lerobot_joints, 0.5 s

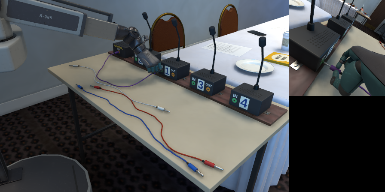R joints -13 70 139 -42 -57 103, 718 50 33, 22 9 -97, 40 -92 0, 0, tips 18 37 105, 20 57 104, 7 33 70, -7 29 64, -17 31 57. Torso joints 697. Base. Camera 244 -1013 549, 32 81 -49, 93 -37 -1
{"j1.pos": -12.6, "j2.pos": 69.9, "j3.pos": 139.3, "j4.pos": -41.6, "j5.pos": -56.7, "j6.pos": 103.4, "grip.pos": 0, "thumb_x.pos": 18.2, "thumb_y.pos": 37.1, "thumb_z.pos": 105.2, "index_x.pos": 19.6, "index_y.pos": 56.7, "index_z.pos": 104.0, "middle_x.pos": 6.6, "middle_y.pos": 32.7, "middle_z.pos": 70.0, "ring_x.pos": -7.5, "ring_y.pos": 28.7, "ring_z.pos": 64.2, "little_x.pos": -17.0, "little_y.pos": 30.9, "little_z.pos": 56.8, "t1.pos": 697.0, "forward.pos": 0.0, "left.pos": 0.0, "turn_left.pos": 0.0}

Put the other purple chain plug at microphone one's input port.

{"j1.pos": -12.7, "j2.pos": 70.1, "j3.pos": 146.2, "j4.pos": -41.5, "j5.pos": -56.9, "j6.pos": 103.3, "grip.pos": 0, "thumb_x.pos": 20.2, "thumb_y.pos": 56.1, "thumb_z.pos": 87.2, "index_x.pos": 22.6, "index_y.pos": 40.7, "index_z.pos": 93.0, "middle_x.pos": 6.6, "middle_y.pos": 32.4, "middle_z.pos": 70.2, "ring_x.pos": -7.7, "ring_y.pos": 28.9, "ring_z.pos": 63.1, "little_x.pos": -16.5, "little_y.pos": 30.6, "little_z.pos": 58.2, "t1.pos": 697.0, "forward.pos": 0.0, "left.pos": 0.0, "turn_left.pos": 0.0}
